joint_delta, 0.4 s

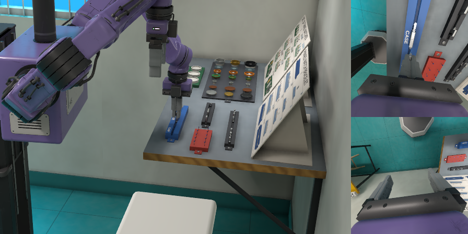R joints 138 46 83 103 76 140 -172, 386 -173 392, 0 0 -100, 0 100 0, 94. L joints 151 43 11 125 -50 -57 -37, 408 286 65, 0 0 -100, 100 -7 0, 4. Torso joints 714. Base. Camera 530 -1562 868, -6 91 -40, 100 8 3

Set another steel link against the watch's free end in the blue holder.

R500500500500500500500500 L488497498502487513503496 B500500500
